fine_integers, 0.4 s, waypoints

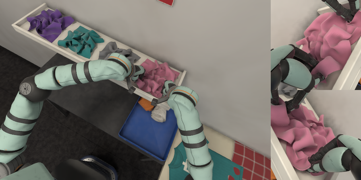R 602 -160 1219, 4 1 -100, 94 33 4, 0, tips 12 36 106, 18 43 106, 3 40 106. L 604 -26 1219, 3 -1 -100, -94 35 -4, 0, tips 14 -37 102, 20 -47 105, 4 -46 103. Base. Camera 273 -115 1776, 45 11 -89, 45 -88 12
60246,-16028,121936,18008,25450,522,0,1228,3603,10556,1816,4303,10574,320,4035,10632,60387,-2558,121852,-17845,25630,-477,0,1374,-3734,10205,1974,-4741,10466,372,-4589,10330,0,0,0

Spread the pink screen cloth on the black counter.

60187,-16280,122859,18078,25317,571,0,1776,7172,8610,1501,2140,9379,490,3059,9944,60350,-2314,122797,-17923,25506,-553,0,1600,-5868,9015,1628,-2996,9628,403,-3995,10023,-6,24,1
